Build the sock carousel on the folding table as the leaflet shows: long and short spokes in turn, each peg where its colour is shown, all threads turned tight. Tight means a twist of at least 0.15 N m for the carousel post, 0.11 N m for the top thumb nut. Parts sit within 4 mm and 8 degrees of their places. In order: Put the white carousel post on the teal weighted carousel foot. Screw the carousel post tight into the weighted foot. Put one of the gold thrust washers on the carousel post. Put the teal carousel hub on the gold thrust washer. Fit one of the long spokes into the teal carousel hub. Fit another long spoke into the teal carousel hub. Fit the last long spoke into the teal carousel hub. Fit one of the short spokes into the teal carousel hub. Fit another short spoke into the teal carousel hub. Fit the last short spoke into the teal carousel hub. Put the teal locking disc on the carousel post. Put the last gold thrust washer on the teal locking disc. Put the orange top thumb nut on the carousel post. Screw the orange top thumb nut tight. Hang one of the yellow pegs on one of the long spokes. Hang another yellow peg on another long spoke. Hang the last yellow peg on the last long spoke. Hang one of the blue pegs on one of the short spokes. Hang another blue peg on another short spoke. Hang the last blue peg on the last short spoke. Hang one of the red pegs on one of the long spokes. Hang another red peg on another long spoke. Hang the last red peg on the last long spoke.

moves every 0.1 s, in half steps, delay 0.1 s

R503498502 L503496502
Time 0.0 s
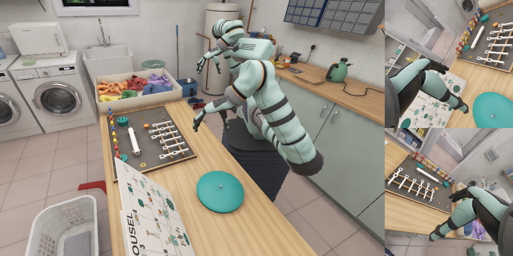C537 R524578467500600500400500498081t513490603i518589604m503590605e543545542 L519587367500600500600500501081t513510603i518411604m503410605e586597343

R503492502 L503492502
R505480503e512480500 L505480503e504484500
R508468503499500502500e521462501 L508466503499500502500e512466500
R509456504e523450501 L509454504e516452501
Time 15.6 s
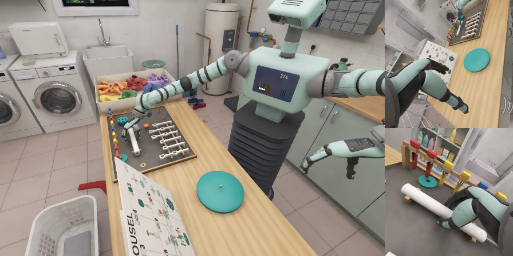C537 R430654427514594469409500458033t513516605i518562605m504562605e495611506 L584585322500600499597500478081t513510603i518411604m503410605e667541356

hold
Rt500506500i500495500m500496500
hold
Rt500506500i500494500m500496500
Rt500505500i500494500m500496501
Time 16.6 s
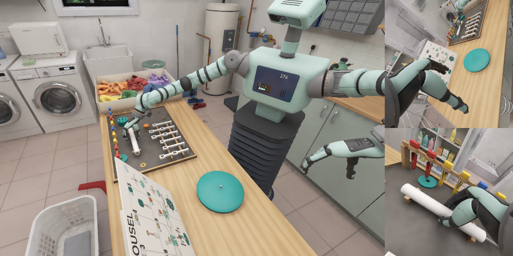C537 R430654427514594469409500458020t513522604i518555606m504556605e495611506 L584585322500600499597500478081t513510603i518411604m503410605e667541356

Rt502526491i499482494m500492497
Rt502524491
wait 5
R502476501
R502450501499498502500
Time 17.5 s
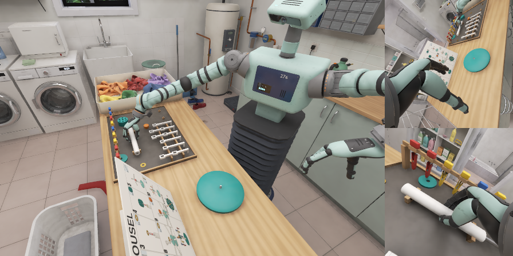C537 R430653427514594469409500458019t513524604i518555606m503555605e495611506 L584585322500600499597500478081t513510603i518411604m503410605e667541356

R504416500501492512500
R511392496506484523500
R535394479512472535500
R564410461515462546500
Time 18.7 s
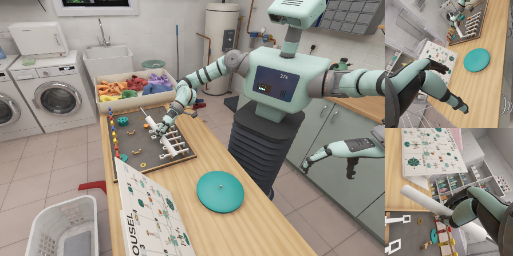C537 R478623396447582479478463410019t512524604i518555606m503555605e495612498 L584585322500600499597500478081t513510603i518411604m503410605e666541356

R610492432512464542500
R610492432514464543500
R612492433514464543500
R612494433512464544500e514494418
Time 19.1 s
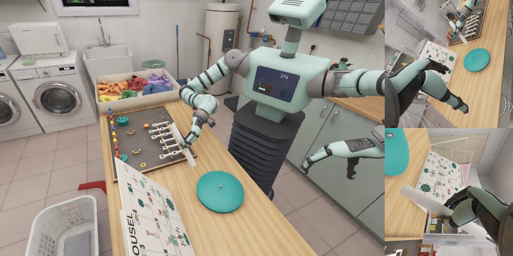C537 R499621383431566471511470405019t512524604i518555606m503555605e497615486 L585585322500600499597500478081t513510603i518411604m503410605e666541356

R609494434512464542500e515486416
R607494435512464542500e521482414
R603502438512466542500e525480419
R594514442511468537500e528480427
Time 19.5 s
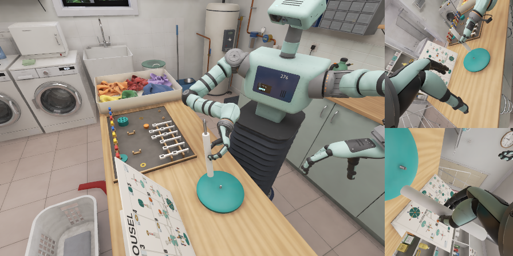C537 R526621366421541454546491412019t512524604i518555606m503555605e504612462 L585585321500600499597500478081t513510603i518411604m503410605e667541356

R564532463508478524500e522492455
R530542486504490511500
R507528499502496501500
R498508504
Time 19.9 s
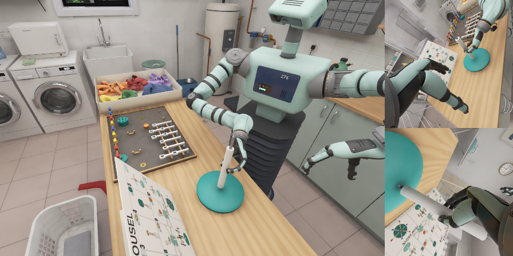C537 R535627360422533448556500417019t512524604i518555606m503556605e507612457 L585585321500600499597500478081t513510603i518411604m503410605e667541356

hold
hold
hold
hold
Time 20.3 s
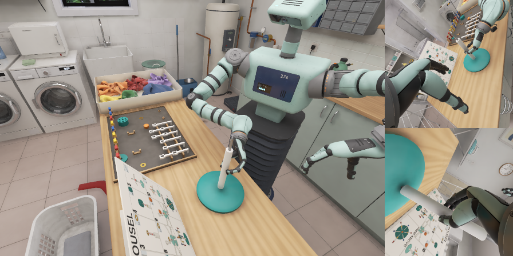C537 R535628360422534447556500417019t512524604i518555606m503555605e507613457 L585585321500600499597500478081t513510603i518411604m503410605e667541356

R498498504
R497498505
hold
hold
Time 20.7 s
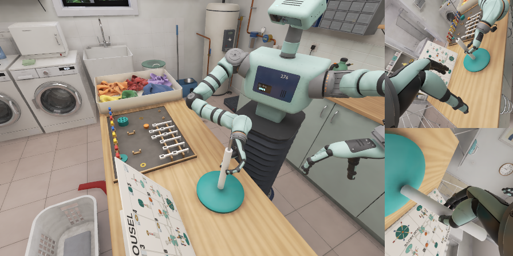C537 R535628360422535447556500417019t513524604i518555606m503555605e507613457 L585585321500600499597500478081t513510603i518411604m503410605e667541356

hold
R501498503
R499500502501500498500
R499502502
R499504502501500498500
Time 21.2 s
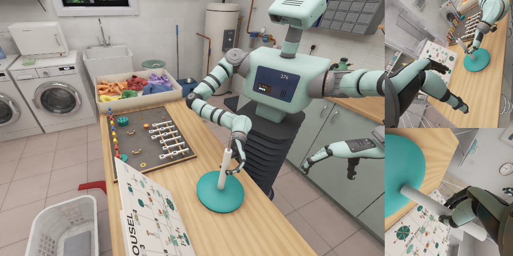C537 R535629360422535448556500417019t513524604i518555606m503555605e507613457 L585585321500600499597500478081t513510603i518411604m503410605e667541356

hold
hold
hold
R501502503
R501506503
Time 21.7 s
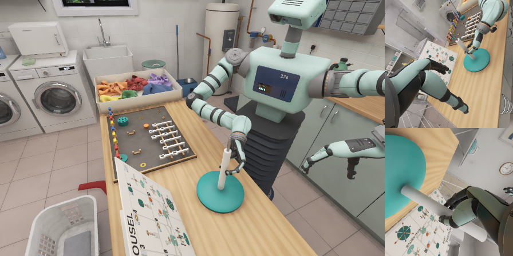C537 R535629360423536448556500417019t512524604i518555606m503555605e507613457 L585585322500600499597500478081t513510603i518411604m503410605e666541356

R503508504503500499500
R503510504
R501496503500500500500t506523492i500482493m501492497
hold
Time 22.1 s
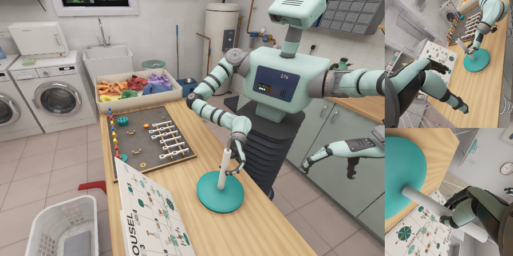C537 R535630360423536448556500417019t510524604i517555606m503555605e508613457 L585585322500600499597500478081t513510603i518411604m503410605e666541356

hold
R501498503
hold
hold
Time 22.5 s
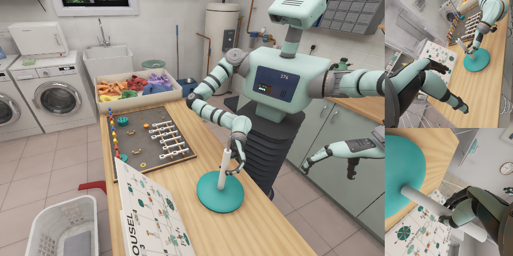C537 R535629360422536448556500417019t512523604i519554605m504555605e508613457 L585585322500600499597500478081t513510603i518411604m503410605e667541356

R503500504503498499500
R503504504
R503508504
R501496503500500500500
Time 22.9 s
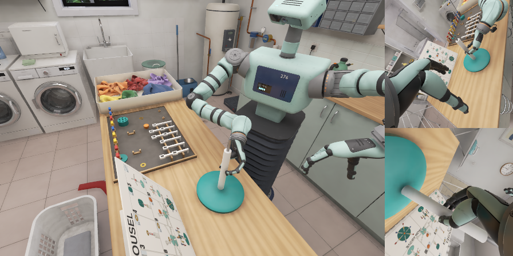C537 R535629360423536448556500417019t512523604i519554605m504554605e507613457 L585585322500600499597500478081t513510603i518411604m503410605e667541356

Rt506525491
hold
hold
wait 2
R503498504
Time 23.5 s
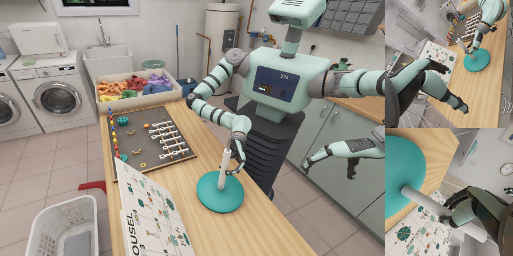C537 R535629360423536448556501417019t512523604i519554605m504554605e507613457 L585585321500600499597500478081t513510603i518411604m503410605e667541356

R504500504
R504504504
R504508504
R501496503t507525491
R503494504
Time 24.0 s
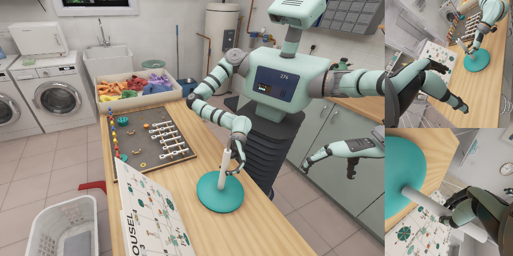C537 R535629360423536448556500417019t511523604i519554605m504554605e508613457 L585585322500600499597500478081t513510603i518411604m503410605e667541356

hold
hold
hold
hold
hold
